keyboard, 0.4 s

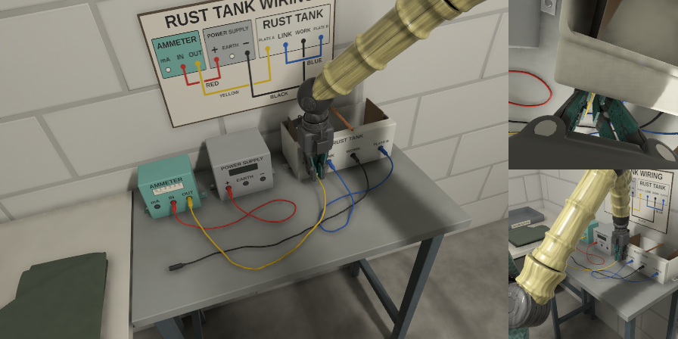R 100 627 723, 0 100 0, 97 0 26, 10. Camera 1503, -7 64 77, 99 11 0

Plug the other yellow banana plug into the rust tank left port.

> z14
